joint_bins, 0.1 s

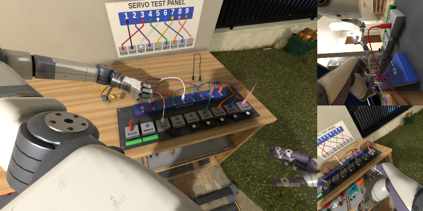R joints 14 67 -25 127 -91 40 -130, 426 -142 106, -21 82 -53, 98 15 -15, 96, tips 15 -12 123, 21 106 124, 4 106 125, -13 107 122, -28 104 102. L joints 46 100 -77 112 0 51 5, 409 341 92, 73 -43 -54, 35 90 -25, 10, tips 18 -29 107, 18 -65 108, 6 -44 74, -10 -40 66, -21 -39 60. Torso joints 619. Base. Head 40 50. Camera 109 50 526, 49 41 -77, 64 -77 0

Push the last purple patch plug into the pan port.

128 128 128 128 128 128 128 255 128 128 128 128 128 128 128 128 128 128 128 128 128 128 128 127 134 130 134 137 117 143 27 128 128 128 128 128 128 128 128 128 128 128 128 128 128 128 128 128 128 128 128 128
